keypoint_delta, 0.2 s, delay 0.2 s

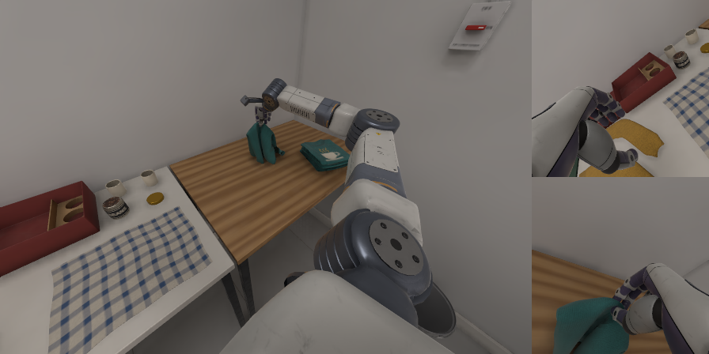R -25 331 772, -7 97 23, -28 -24 93, 0, tips 16 44 122, 22 59 126, 5 56 124, -13 53 121, -28 55 110. L -505 265 -20, -16 97 21, 59 26 -77, 51, tips 15 -14 124, 21 -80 126, 4 -80 125, -13 -80 122, -27 -83 110. Base. Head -52 40. Camera 527, 0 64 77, 100 0 0

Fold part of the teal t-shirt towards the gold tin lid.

R477523448505500503510500504t501514494i498488496m500497499r500500500 L500500500502501497497499504t500500500i500500500m500500500r500500500l500501500 B500500500 E501500
